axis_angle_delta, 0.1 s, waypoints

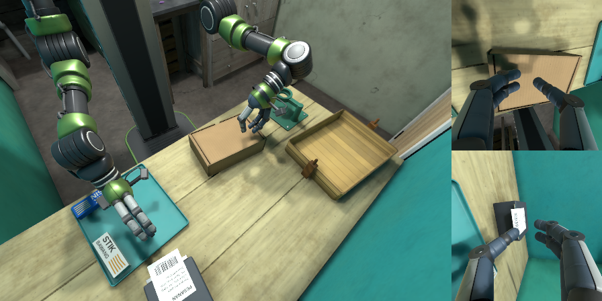R 738 -256 905, 96 17 -24, 24 -1 97, 24, tips 0 -21 145, 12 20 147, -12 20 147. L 616 137 904, 3 -31 -95, -8 -95 30, 20, tips 0 19 145, 12 -18 147, -12 -18 146. Base. Camera 926 -194 1413, -45 35 -82, 56 82 5

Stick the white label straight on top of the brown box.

right position: 1.9 -0.7 -3.1; rotation: -0.17 0.97 0.15 0.3; gripper: 2.3; thumb: 0.0 0.0 0.0; index: 0.0 0.0 0.0; middle: 0.0 0.0 0.0
left position: 0.0 0.0 0.0; gripper: 2.1; thumb: 0.0 0.0 0.0; index: 0.0 0.0 0.0; middle: 0.0 0.1 0.1
base: 0.0 0.0 0.0
